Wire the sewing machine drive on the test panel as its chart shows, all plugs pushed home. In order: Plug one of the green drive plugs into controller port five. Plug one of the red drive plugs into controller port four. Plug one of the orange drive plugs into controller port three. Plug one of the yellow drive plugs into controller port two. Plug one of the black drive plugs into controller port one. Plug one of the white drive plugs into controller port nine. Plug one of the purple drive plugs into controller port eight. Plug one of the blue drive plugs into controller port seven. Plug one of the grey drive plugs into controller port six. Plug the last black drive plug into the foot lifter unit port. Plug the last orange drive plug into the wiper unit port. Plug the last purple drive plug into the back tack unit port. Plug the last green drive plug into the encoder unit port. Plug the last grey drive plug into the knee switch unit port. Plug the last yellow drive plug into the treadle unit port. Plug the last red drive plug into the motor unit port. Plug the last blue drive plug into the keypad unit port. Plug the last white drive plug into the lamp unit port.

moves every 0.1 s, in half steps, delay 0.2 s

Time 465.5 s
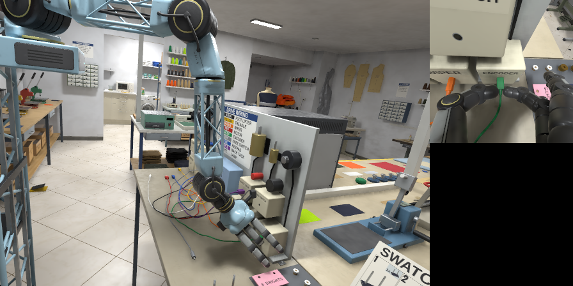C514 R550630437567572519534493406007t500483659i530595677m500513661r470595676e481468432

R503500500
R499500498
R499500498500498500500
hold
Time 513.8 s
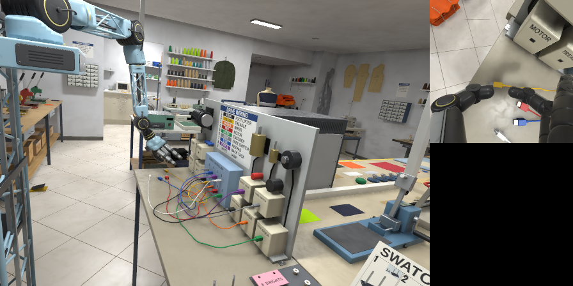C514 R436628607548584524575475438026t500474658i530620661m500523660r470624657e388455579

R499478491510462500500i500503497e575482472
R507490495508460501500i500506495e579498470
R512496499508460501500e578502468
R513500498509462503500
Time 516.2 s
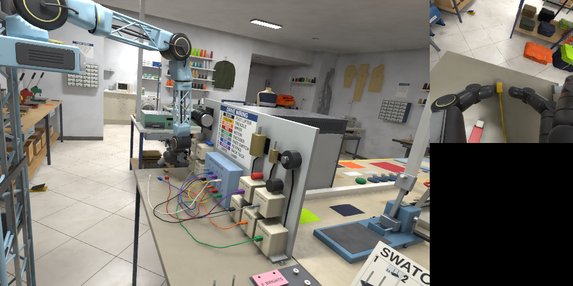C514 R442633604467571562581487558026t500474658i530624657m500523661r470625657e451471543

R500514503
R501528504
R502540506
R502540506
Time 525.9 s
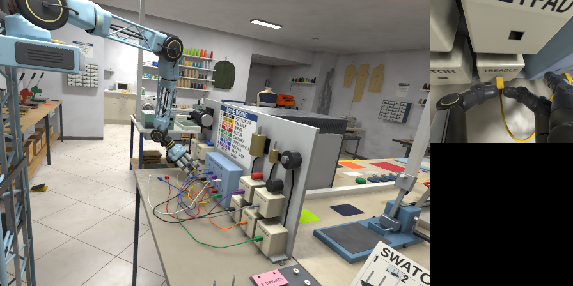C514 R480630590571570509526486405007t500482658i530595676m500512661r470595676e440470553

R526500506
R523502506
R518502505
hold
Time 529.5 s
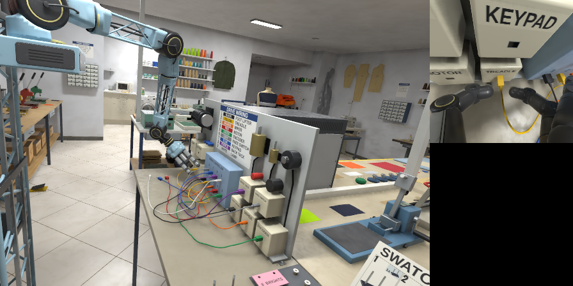C514 R477624591571570509526486404028t500473658i530624657m500525660r470625657e440467553

R420452514500500507500
R415468483501498512500
R428490455502494523500
R445512446502492530500
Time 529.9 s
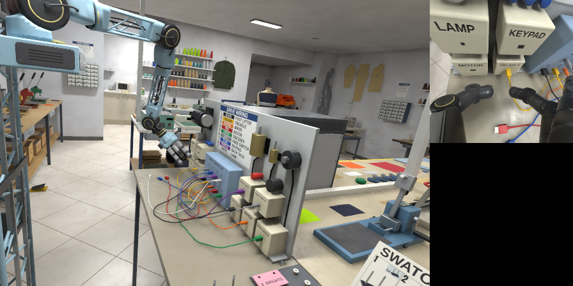C514 R463615595569572509527487405028t500473658i530624657m500525660r470625657e435457557

R456538448502492535500
R459556455503492532500
R465566471502494523500
R471564483500496514500
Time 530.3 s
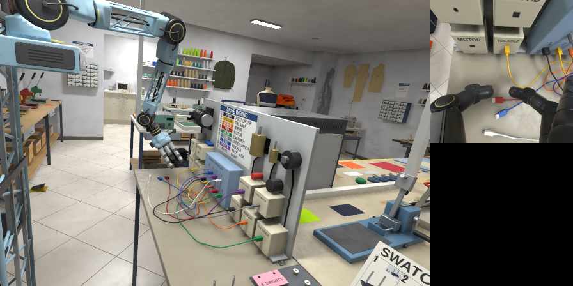C514 R451618585553584513533494406028t500473658i530624657m500525660r470625657e442451551

R480550492500498507500
R488534496501498504500
R493516497
Re498504501
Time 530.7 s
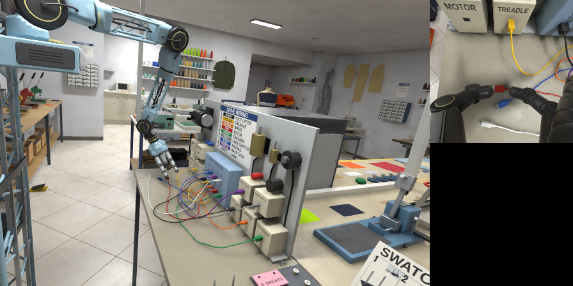C514 R446630582546588515536497407028t500473658i530624657m500525660r470625657e446460547

hold
R500500500
hold
hold
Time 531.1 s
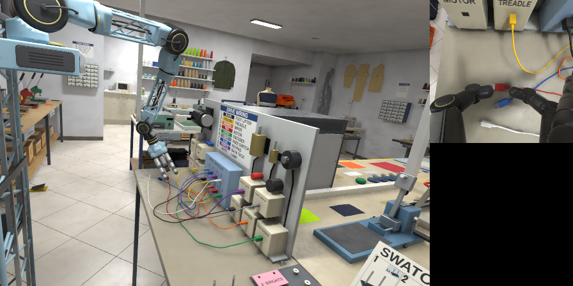C514 R445631582545588515537498407028t500473658i530624657m500525660r470625657e446462547

R503514500
R504530502
R506542501
R507542503
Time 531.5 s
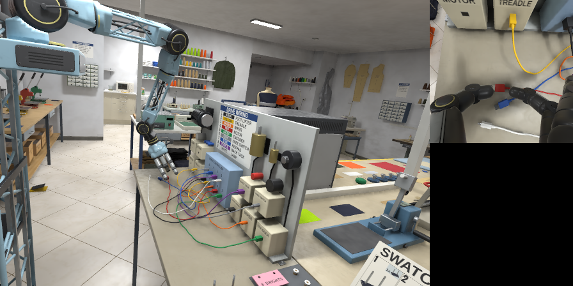C514 R446633582545588515537497407028t500473658i530624657m500525660r470625657e446462547

R504538502
R501528502
R499516498
hold
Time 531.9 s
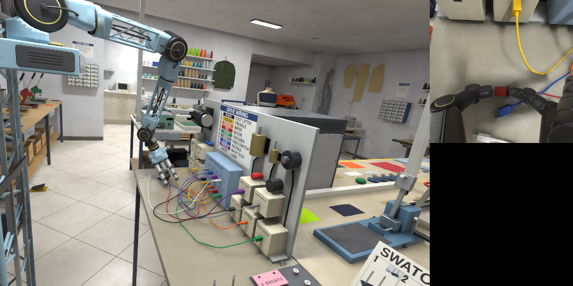C514 R447641582545588515537497407028t500473658i530624657m500525660r470625657e446470548

hold
R500500500
hold
Rt500503500m500496500
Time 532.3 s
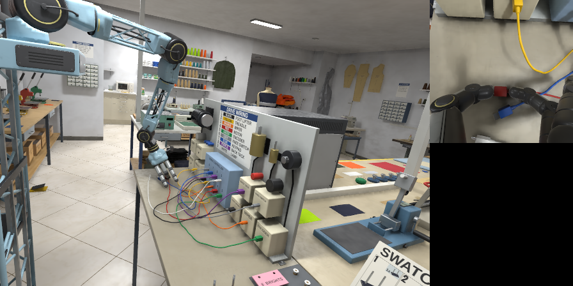C514 R446642582545588515537498407028t500473658i530624657m500525660r470625657e446472548

R497502500t500504500m500495500
Rt500504500m500495500
Rt500504500m500495500
Rm500495500
Rt500503501m500500499
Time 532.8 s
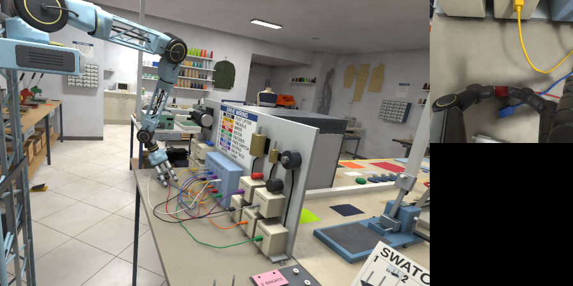C514 R446642583545588515537498407021t500476657i530624657m500520660r470625657e446472548

Rt500499500m500498499
Rt500500499i500498502m500495497r500498501
R502500499497500500500t500501498i500494505m500492496r500494505
R503496500t500503498i500493506m500491496r500493506
R503494500493500497500i500492506r500492506
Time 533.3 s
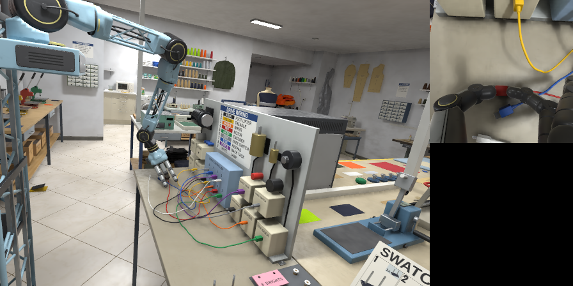C514 R446642582545588515537498407019t500478657i530624657m500520660r470624658e446472548

R501492502491500497500t500503499i500492506m500495498r500492506
R498490501491500497500i500492506r500492506
R498488501491500497500t500502499i500492505m500497499r500492505
R500490500489500495500
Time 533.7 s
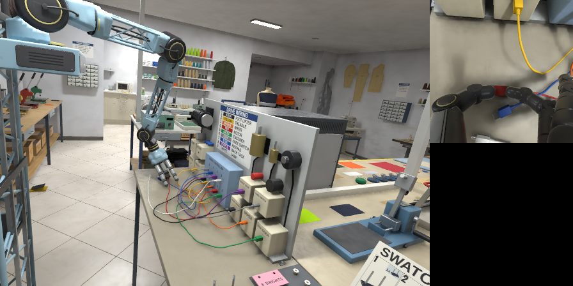C514 R447641582546588512537493407019t500477657i530615664m500518660r470615665e443471550

R500492500492500496500i500497502r500497502
Rt500503499i500498501r500499501
R502498499497500500500
hold
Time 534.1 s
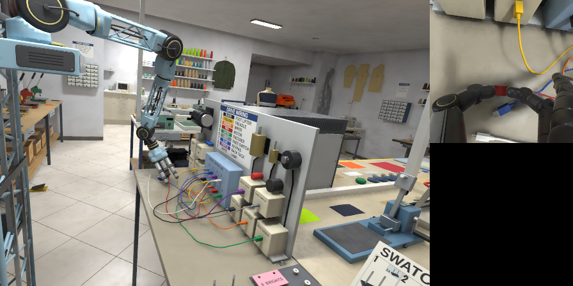C514 R446640583548587507537487408019t500477657i530608670m500518660r470607670e439469554

hold
hold
hold
R498500511499502498500
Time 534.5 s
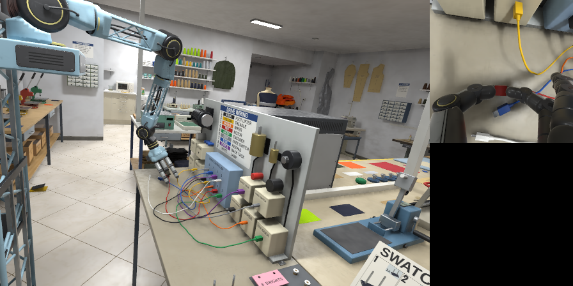C514 R446639582548587506537486408018t500477658i530606670m500519660r470607670e439469554

R494500523496502498500
R490500538493502497500i500501500m500495498r500500499
R489500547491502497500m500496498
R487500555491504497500
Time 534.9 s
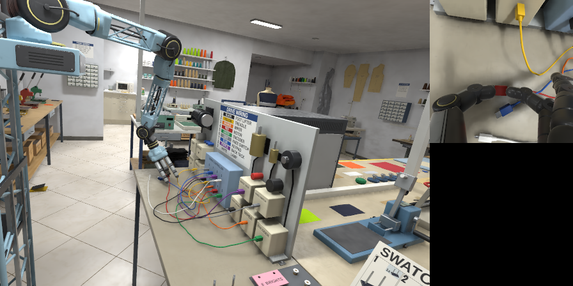C514 R446639585549587505536485408018t500477657i530606670m500519660r470607670e437469556

R485500559491504497500
R486500554491502497500
R489502544493502497500
R494508526496500498500
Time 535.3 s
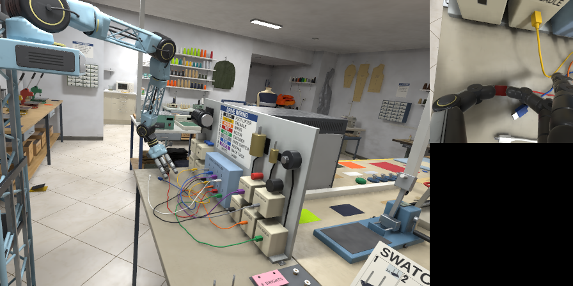C514 R444639595551586498534478408018t500477658i530607670m500519660r470607670e429472561

R498512511
R500510500
hold
hold
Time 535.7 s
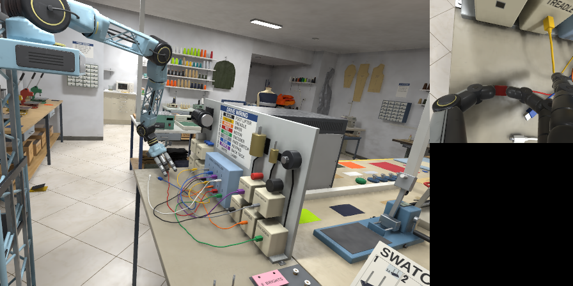C514 R442641601552585494533474409018t500477658i530607670m500519660r470607670e425476563

hold
Rt500501499m500498499
Rt500501500m500499500
Rt500499500m500501500
hold
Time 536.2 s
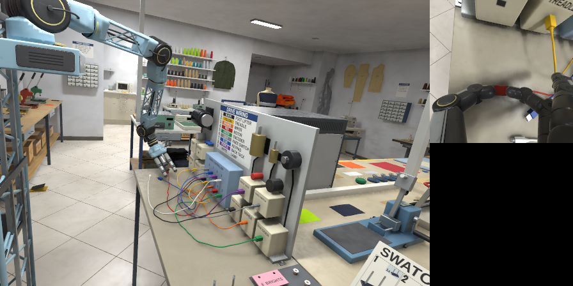C514 R442641601552585495533474409018t500477657i530607670m500519660r470607670e425476563

Rt500498500m500502500
R500500500t500497500m500502500
Rt500493500i500501499m500506500r500501499
Rt500492501i500509494m500506500r500509494
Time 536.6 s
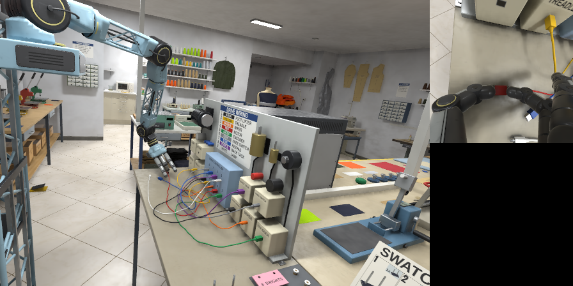C514 R442641601552585495533474409021t500476657i530607670m500520661r470607670e425476563

Rt500492501i500513491r500513491
Ri500513490r500514491
R500500500i500509492r500510493
Rm500501499r500505496
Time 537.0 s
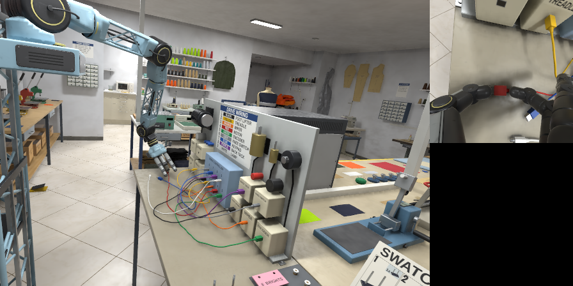C514 R442641601552585495533474409034t500469658i530617664m500526661r470616663e425476563

Ri500503497r500502498
Rt500501500i500506494r500502498
Rt500502500r500504496
Rt500503500
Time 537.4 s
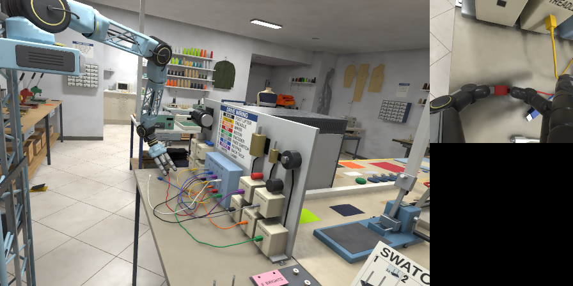C514 R442641601552585495533474409037t500467658i530618663m500527660r470621660e425476563

R500490500t500503500r500504496
R500476500
R500466500r500505496
R499468498t500502500
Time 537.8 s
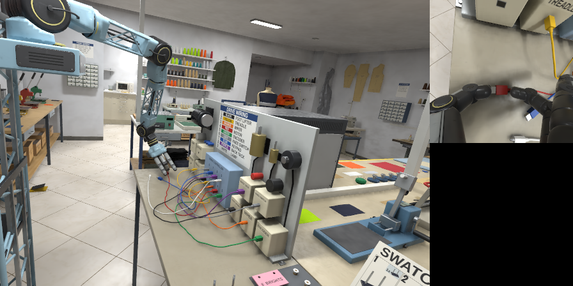C514 R442640601552585495533474409034t500469658i530619662m500527660r470622660e425476564

R500476500r500503497e498474501
R500486500
hold
hold
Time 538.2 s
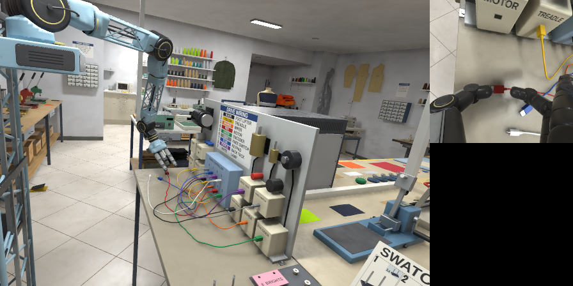C514 R442634602552585495533475409033t500471658i530619662m500527660r470625656e426470563

hold
R495488496500496500500m500499500
R487476492502488499500t500501499i500505495m500497499r500498502
R481460487503480498500i500506495m500499500r500500501
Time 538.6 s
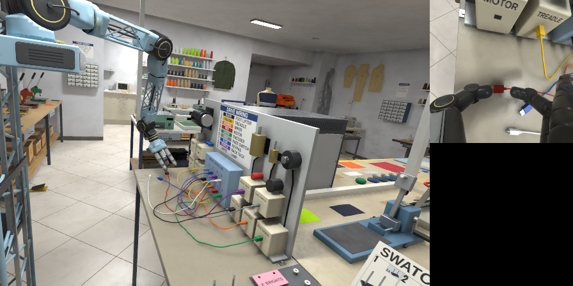C514 R442634601552585495533474409032t500471658i530619662m500527660r470625656e426469564

R476452483504474495500t500502499i500505495m500497499r500499501
R477452484507468495500t500501500i500503497m500500501r500500499
R480458485507464495500i500503497
R491468487507462495500m500501501r500503497
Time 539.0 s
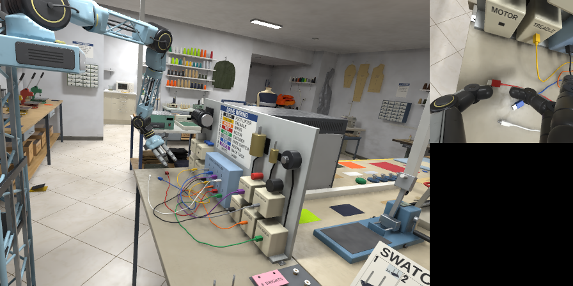C514 R438626599554584505546476415029t500472657i530622659m500525659r470624658e424461564

R498480490507462495500r500503497
R505490494508462497500r500503497
R509496496506462498500r500503497
R512498496507462500500r500503497
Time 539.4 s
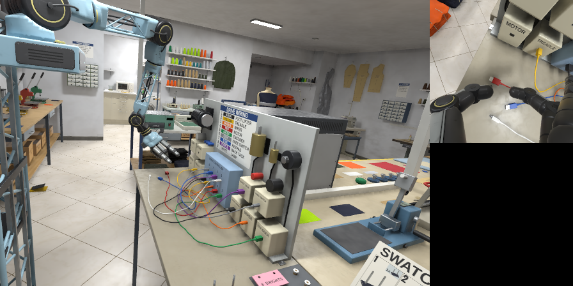C514 R436620597553582523566477428029t500473658i530624657m500525660r470621661e425453564

R513498498509462499500r500503497
R515500497510460500500
R514500495510460500500r500503497
R515500497510462500500r500503497
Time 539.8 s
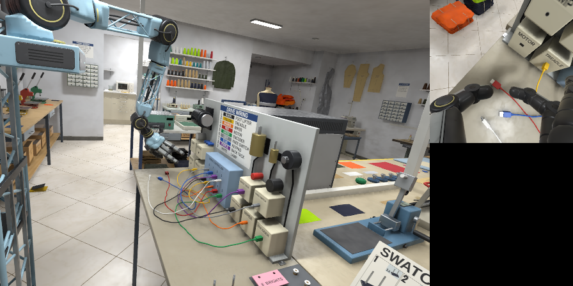C514 R438620597545580540583479448029t500473658i530624657m500525660r470618663e431452559

R513498498508462501500
R513500498508462501500
R515500497509462503500
R515506497509460503500r500506495
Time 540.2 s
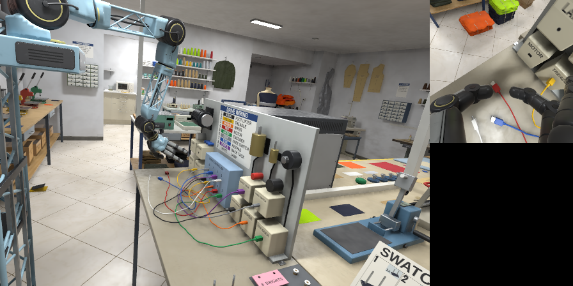C514 R440619597532577554594482471029t500473658i530624657m500525660r470616665e441453551

R515510497509460503500
R513524498508460504500
R510536498509462506500r500505496e553550439
R508550497507466507500r500505496
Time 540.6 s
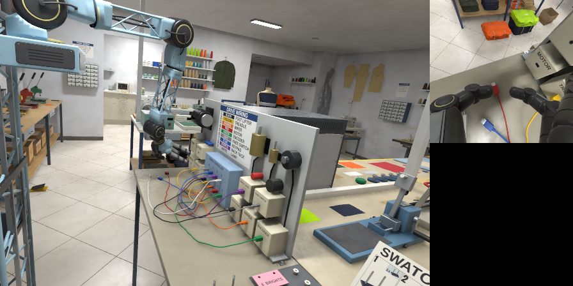C514 R442621597515574565599484496029t500473658i530624657m500525660r470618663e452456541

R507552495506472505500r500505496
R506542498504480502500r500504496
R503530498504486502500r500503497
R503514500
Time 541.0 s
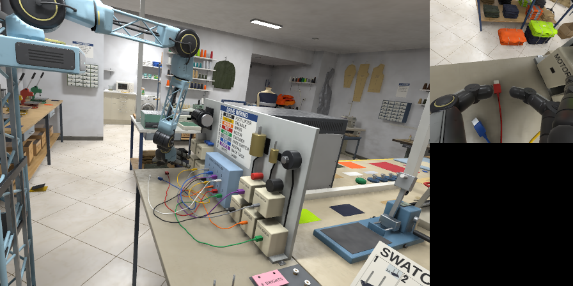C514 R443630596498572569598486517029t500473658i530624657m500525660r470622659e461466531

hold
R503498500500500500500
R500500500
hold
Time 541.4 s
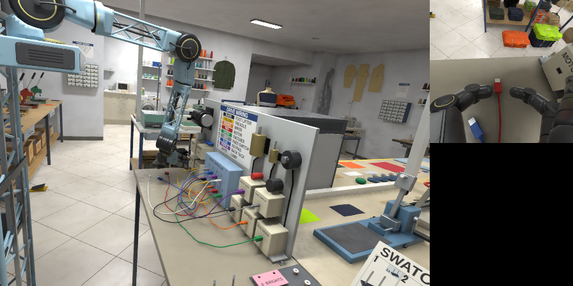C514 R444633596494571570597487522029t500473658i530624657m500525660r470624657e463471527

R501508502
R501522504
R497538507
R496546508
R499544506
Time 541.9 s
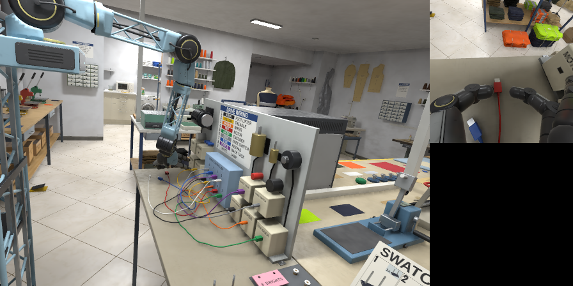C514 R444635597494571570597487522029t500473658i530625657m500525660r470624657e463473527

R500536503
R500522500
hold
Rt500499501
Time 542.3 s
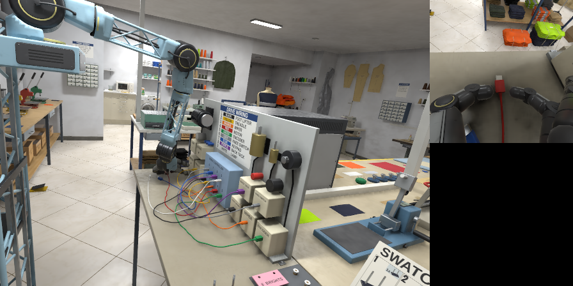C514 R443644598494571570597487522029t500473658i530624657m500525660r470624657e462482527

Rt500498501
Rt500498502
Rt500500502m500498500
Rt500504501m500495500
Rm500495500
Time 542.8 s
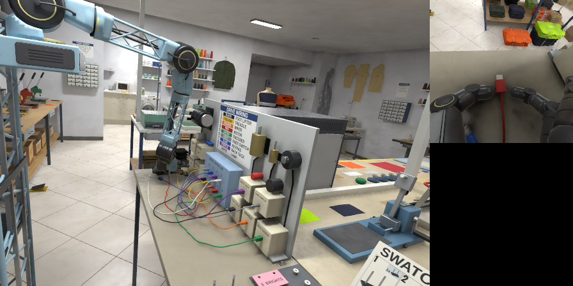C514 R443644598494571570597487522029t500473657i530624657m500525660r470624657e462483527

Rt500504501m500495500
Rt500503501m500495500
R503502498m500495500
Rt500503501m500495500
